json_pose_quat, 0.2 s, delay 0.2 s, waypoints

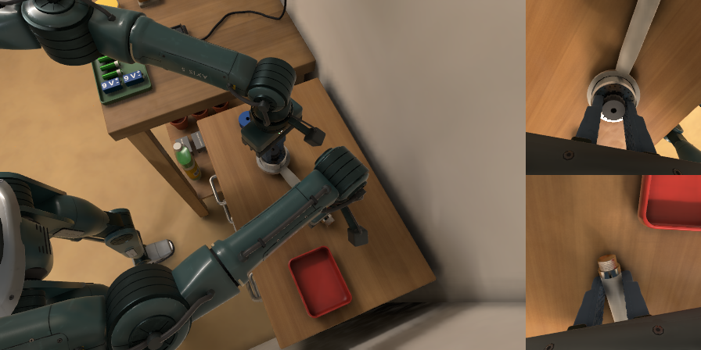R 620 -177 16, 0 2 -100, -96 -27 0, 23. L 579 -28 54, -1 0 -100, -93 -36 1, 26. Base. Camera 472 -304 636, 11 37 -92, 92 -38 -5
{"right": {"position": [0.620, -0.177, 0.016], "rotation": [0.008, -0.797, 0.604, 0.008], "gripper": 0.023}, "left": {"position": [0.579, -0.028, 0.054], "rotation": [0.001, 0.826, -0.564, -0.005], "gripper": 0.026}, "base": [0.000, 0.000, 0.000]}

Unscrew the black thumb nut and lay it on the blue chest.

{"right": {"position": [0.621, -0.176, 0.015], "rotation": [0.010, -0.800, 0.600, 0.006], "gripper": 0.001}, "left": {"rotation": [0.002, 0.863, -0.505, -0.005], "gripper": 0.000}}
